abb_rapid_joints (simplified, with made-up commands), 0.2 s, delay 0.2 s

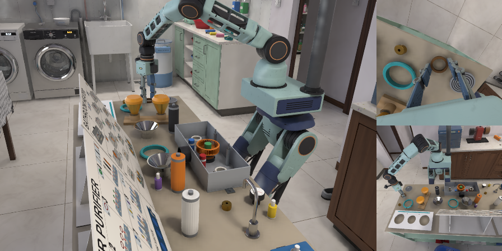R joints 8 60 -50 87 51 58 -20, 465 -357 843, 0 -1 -100, -79 -61 0, 51. Torso joints 353. Base. Camera 754 1110 1361, -29 -86 -41, -95 31 2
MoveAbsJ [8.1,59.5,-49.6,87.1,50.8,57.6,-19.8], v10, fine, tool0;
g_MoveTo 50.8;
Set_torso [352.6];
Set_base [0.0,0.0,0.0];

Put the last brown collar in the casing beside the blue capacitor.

MoveAbsJ [6.6,54.9,-52.1,87.1,47.0,61.5,-17.8], v200, fine, tool0;
g_MoveTo 45.0;
